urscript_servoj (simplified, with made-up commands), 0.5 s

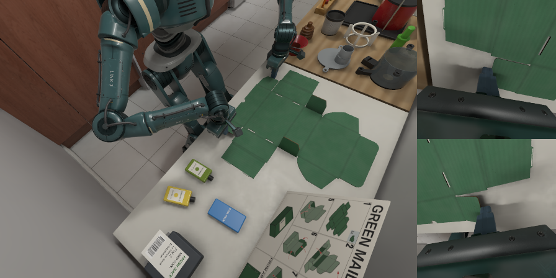R joints 32 52 -55 117 61 -82 53, 359 -196 38, 1 18 -98, 0 -98 -18, 0. L joints 45 48 -74 113 55 -85 63, 361 193 12, 0 1 -100, 0 -100 -1, 0. Torso joints 401. Base. Camera 600 -525 710, -35 35 -87, 79 61 -8
right: servoj([0.5599, 0.9145, -0.9627, 2.0408, 1.0625, -1.4380, 0.9334])
right: rq_move(255)
left: servoj([0.7832, 0.8399, -1.2964, 1.9760, 0.9641, -1.4757, 1.0951])
left: rq_move(255)
set_torso([0.401])
set_base([0.000, 0.000, 0.0000])

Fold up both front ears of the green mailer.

right: servoj([0.5054, 0.9067, -0.8627, 2.0652, 1.2616, -1.2521, 0.8660])
left: servoj([0.7810, 0.8372, -1.2963, 1.9745, 0.9669, -1.4684, 1.0937])
set_base([0.000, 0.000, 0.0001])
